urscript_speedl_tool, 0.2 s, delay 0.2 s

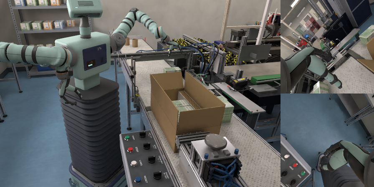R -280 445 805, 62 76 20, -73 65 -23, 24, tips 12 21 104, 18 58 105, 3 58 105. L 256 436 1472, 18 98 -3, -96 17 -20, 81, tips 13 11 103, 18 -89 104, 3 -90 105. Base. Camera 780, 0 46 89, 100 0 0

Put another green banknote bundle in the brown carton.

speedl(in_tool([0.000, 0.000, 0.000, 0.00, 0.00, 0.00]), a=5) # right
rq_move(178) # right
set_thumb([0.000, 0.000, 0.000]) # right
set_index([0.000, 0.000, 0.000]) # right
set_middle([0.000, 0.000, 0.000]) # right
speedl(in_tool([-0.125, -0.062, -0.002, -0.01, -0.10, -0.68]), a=5) # left
rq_move(0) # left
set_thumb([0.000, 0.000, 0.000]) # left
set_index([0.000, 0.000, 0.000]) # left
set_middle([0.000, 0.000, 0.000]) # left
set_base([0.000, 0.000, 0.00])
